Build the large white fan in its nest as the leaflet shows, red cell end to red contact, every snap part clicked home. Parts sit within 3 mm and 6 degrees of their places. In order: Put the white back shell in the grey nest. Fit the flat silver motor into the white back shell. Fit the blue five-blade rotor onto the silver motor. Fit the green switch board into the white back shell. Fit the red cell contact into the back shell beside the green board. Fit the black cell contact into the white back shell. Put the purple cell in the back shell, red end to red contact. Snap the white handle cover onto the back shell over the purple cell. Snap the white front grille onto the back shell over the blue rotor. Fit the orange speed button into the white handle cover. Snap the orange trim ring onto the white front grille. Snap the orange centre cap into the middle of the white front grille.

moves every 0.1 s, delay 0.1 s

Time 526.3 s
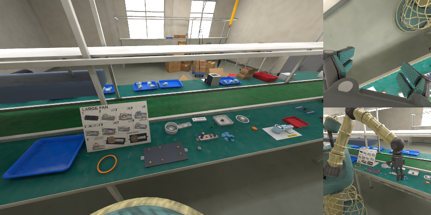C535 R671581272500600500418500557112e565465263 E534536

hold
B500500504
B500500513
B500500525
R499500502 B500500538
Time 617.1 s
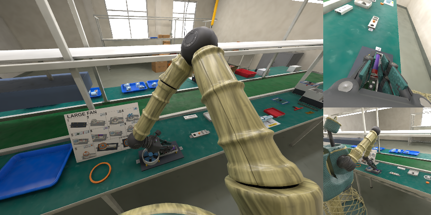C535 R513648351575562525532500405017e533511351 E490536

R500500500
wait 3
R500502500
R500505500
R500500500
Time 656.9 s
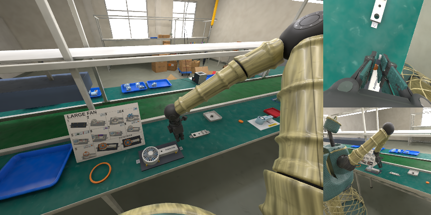C535 R526640360525596508531500405013e595502339 E490536

R454503474e455498514
R458507477e457501514
R472513485e468506513
R486517493e481510511
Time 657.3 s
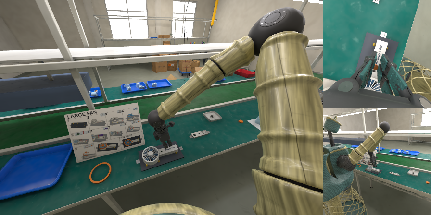C535 R508642350525596508531500405013e577502345 E490536

R496512498
hold
hold
hold
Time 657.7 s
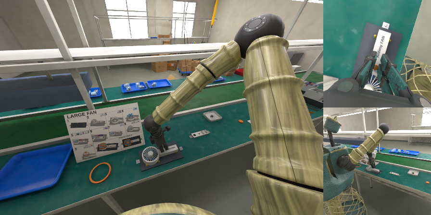C535 R506646349525597508531500405013e575504347 E490536

hold
hold
hold
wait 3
R500501500
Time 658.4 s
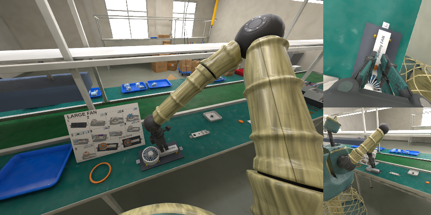C535 R506646349525597508531500405013e575504347 E490536

R500503500
R500505499
R499506499
R499506500
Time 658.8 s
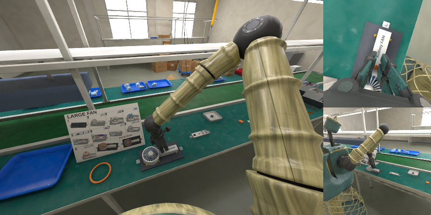C535 R506648348525597508531500405013e573505348 E490536

hold
hold
hold
hold
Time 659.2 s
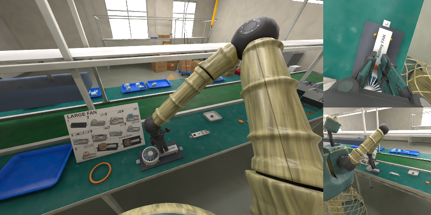C535 R506649349525597508531500405013e573505348 E490536

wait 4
R501502500
R501503500
R501504500
R501506500
hold
hold
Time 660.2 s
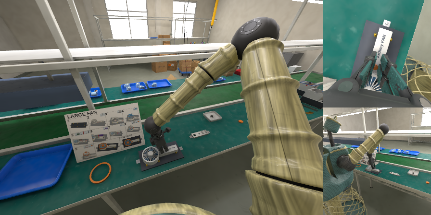C535 R506649349524597508531500405013e573505348 E490536

R501502500
R501500500500500499510
hold
R500499500
hold
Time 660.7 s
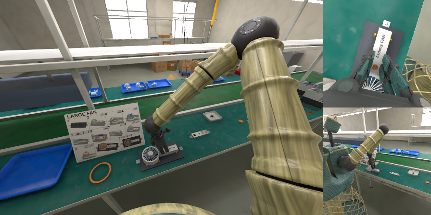C535 R506649349525597508531500405023e573505348 E490536

hold
hold
R498490499
R494480498500501500540
R479480493500504501540e494491495
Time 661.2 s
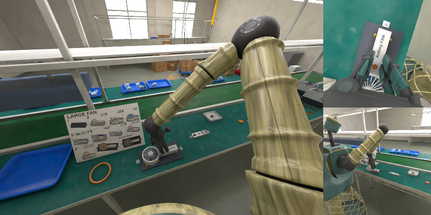C535 R505646348525596508531500405023e573502346 E490536

R464486488499506502540e480497501
R454493485499507503540e468500504
R451498484499509504540e463502505
R451500483499510504535e462505505
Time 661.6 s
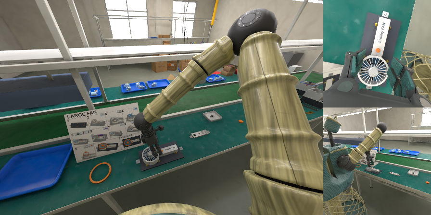C535 R487640342522598505520500402101e561501347 E490536

R451501483499511504500e463506504
R451501483499511505500e464507503
R450500484500511505500e464505501
R451501484500511505500e463504499
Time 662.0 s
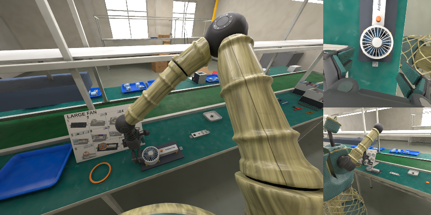C535 R468640336517599501505500400112e544503348 E490536

R451501483500512505500e463504497
R450500483500512505500e464504496
R450501484500511505500e463504494
R451501484500511505500e463504492
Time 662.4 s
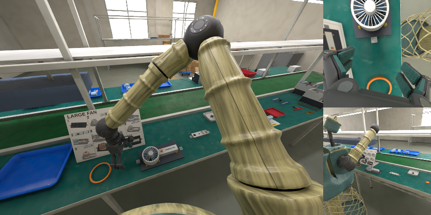C535 R446640329511599499488500401112e527505345 E490536

R451501483501511505500e463504491
R451504484501510505500
R455510485501510505500
R467524489501509504500e465512492
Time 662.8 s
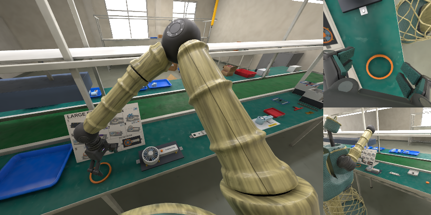C535 R425642322505600499472500404112e509507341 E490536

R480535494501507503500e470517497
R491534498500505503500
R498525500
R501513500
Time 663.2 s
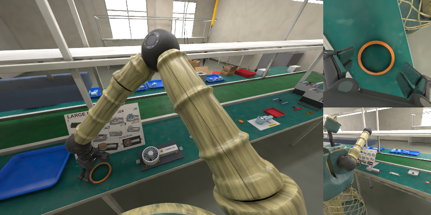C535 R417655320501600499463500407112e499514340 E490536

hold
hold
hold
R500500500
hold
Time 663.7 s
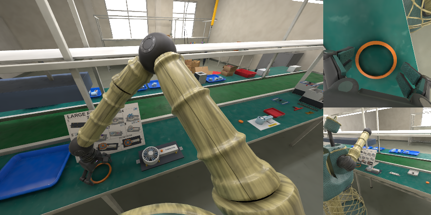C535 R417657320500600499463500407112e499514340 E490536

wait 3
R499505501
R498510502
R499510502
R500508500
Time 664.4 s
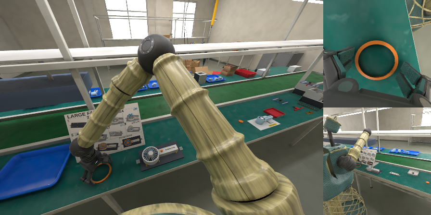C535 R417660320500600499463500407112e497516340 E490536

R500506499
R500505500
R500504500e499503501
R500502500e500502501
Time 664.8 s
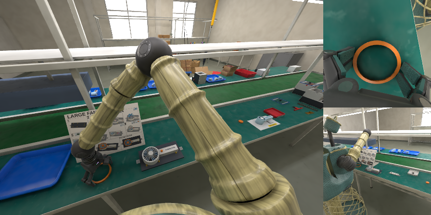C535 R417662320500600499463500407112e496517340 E490536

Re500501500
R500499500501500500486
hold
hold
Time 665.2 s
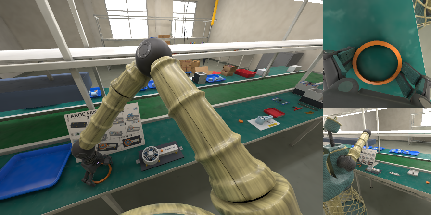C535 R417662320500600500463500407108e496517339 E490536

hold
hold
hold
R500490500
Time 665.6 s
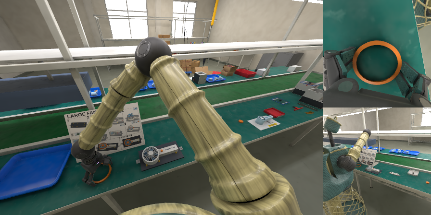C535 R417662320500600500463500407108e496517339 E490536

R501477500e514489502
R505464501500496500500
R513460504500492500500
R527469509499489500500
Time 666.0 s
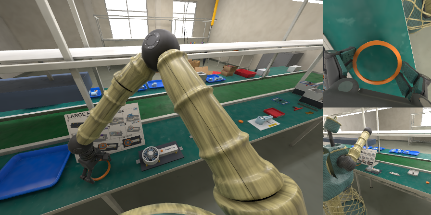C535 R419649321500600501469501405108e505509340 E490536

R541484513499488499500e546491514
R548494516500487500500e548496516
R550499517500486500500e548497514
R550500516500486499500e547498512
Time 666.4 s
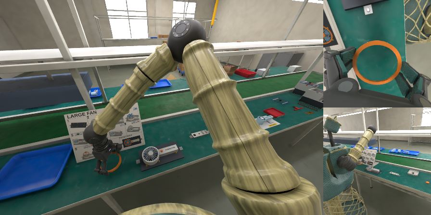C535 R439644327499600500488500401108e526506346 E490536

R550500516500485499500e548499510
R550500516500485499500e550500508
R550500516500486499500e551501506
R550500516500487499500e551501504
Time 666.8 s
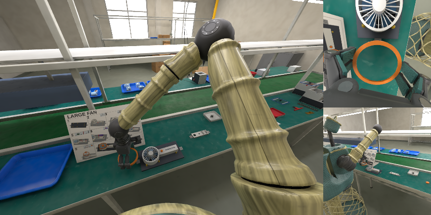C535 R461644334499600500511500401108e548506350 E490536

R550500516500487499500e552502502
R547502515500488499500e550503500
R543504514500490499500e544506499
R530510510500494499500
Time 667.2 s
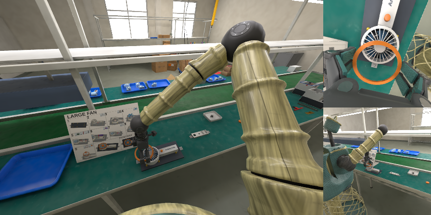C535 R482645341500600499528499404108e571508350 E490536

R514514505501497500500
R504510501
hold
R500500500
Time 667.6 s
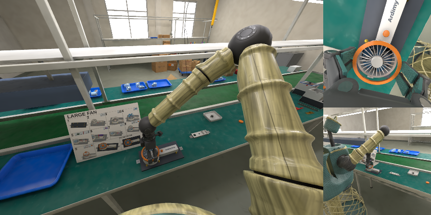C535 R486649342500600500531500405108e573509351 E490536

hold
hold
hold
hold
R500500499
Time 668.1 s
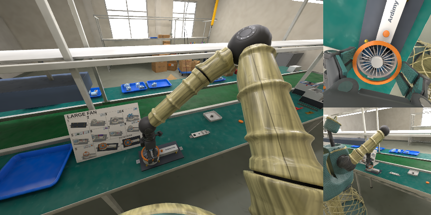C535 R486649342500600500531500405108e573509351 E490536

hold
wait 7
R499500500500500498500
R499502500501500496500
R498504501502500495500
